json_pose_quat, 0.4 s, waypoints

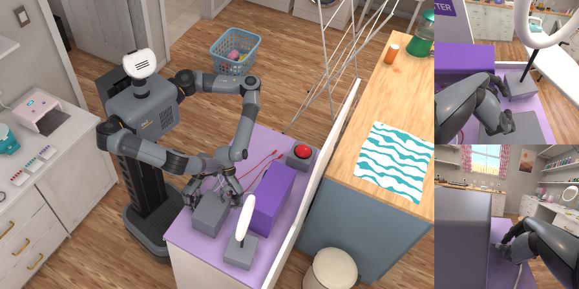R 386 -56 867, 45 -27 -85, -20 -96 20, 0, tips 26 46 120, 25 66 126, 6 44 75, -13 40 67. L 550 -20 1027, 1 -65 -76, -89 -36 30, 15, tips 17 -24 107, 26 -68 109, 6 -44 75, -13 -40 67. Base. Camera 1041 -642 2421, -42 47 -78, 74 67 1
{"right": {"position": [0.386, -0.056, 0.867], "rotation": [0.121, 0.959, -0.071, 0.245], "gripper": 0.000, "thumb": [0.026, 0.046, 0.120], "index": [0.025, 0.066, 0.126], "middle": [0.006, 0.044, 0.075], "ring": [-0.013, 0.040, 0.067]}, "left": {"position": [0.550, -0.020, 1.027], "rotation": [0.296, 0.802, -0.484, 0.185], "gripper": 0.015, "thumb": [0.017, -0.024, 0.107], "index": [0.026, -0.068, 0.109], "middle": [0.006, -0.044, 0.075], "ring": [-0.013, -0.040, 0.067]}, "base": [0.000, 0.000, 0.000]}

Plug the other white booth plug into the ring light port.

{"right": {"position": [0.383, -0.064, 0.861], "rotation": [0.119, 0.961, -0.072, 0.240], "thumb": [0.023, 0.052, 0.118], "index": [0.024, 0.056, 0.124]}, "left": {"position": [0.551, -0.021, 1.026], "rotation": [0.296, 0.803, -0.484, 0.185], "ring": [-0.013, -0.041, 0.067]}}
